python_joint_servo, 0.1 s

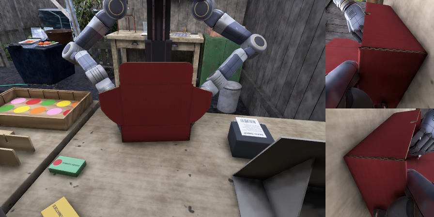R joints 74 44 -106 95 66 -35 -90, 493 -148 24, 68 -3 -73, -3 100 -7, 4, tips 11 38 122, 18 57 124, 4 57 124, -12 56 121, -27 57 109. L joints 65 56 -121 94 100 -4 -100, 491 91 36, 71 -14 -69, -2 98 -21, 10, tips 14 -35 122, 21 -60 124, 4 -61 124, -13 -62 121, -28 -63 109. Torso joints 587. Base. Camera 1078 -41 445, -87 6 -49, 5 100 2
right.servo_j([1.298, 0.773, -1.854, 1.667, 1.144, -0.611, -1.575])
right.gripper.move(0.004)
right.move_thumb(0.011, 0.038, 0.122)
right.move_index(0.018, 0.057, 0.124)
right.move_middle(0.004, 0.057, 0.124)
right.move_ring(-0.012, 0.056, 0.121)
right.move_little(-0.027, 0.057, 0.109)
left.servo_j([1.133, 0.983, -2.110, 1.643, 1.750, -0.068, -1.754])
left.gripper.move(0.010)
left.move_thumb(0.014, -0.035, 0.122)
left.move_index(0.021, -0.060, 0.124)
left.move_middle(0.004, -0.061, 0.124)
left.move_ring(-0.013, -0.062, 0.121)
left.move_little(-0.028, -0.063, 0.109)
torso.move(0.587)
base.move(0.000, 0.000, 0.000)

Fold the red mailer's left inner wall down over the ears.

right.servo_j([1.306, 0.774, -1.872, 1.651, 1.192, -0.583, -1.647])
right.gripper.move(0.000)
right.move_thumb(0.014, 0.070, 0.106)
right.move_index(0.019, 0.039, 0.116)
right.move_middle(0.004, 0.049, 0.121)
left.servo_j([0.895, 1.225, -2.295, 1.643, 1.929, 0.205, -1.651])
left.gripper.move(0.000)
left.move_thumb(0.020, -0.043, 0.120)
left.move_index(0.021, -0.058, 0.123)
left.move_middle(0.004, -0.057, 0.123)
left.move_ring(-0.012, -0.059, 0.120)
left.move_little(-0.027, -0.060, 0.109)
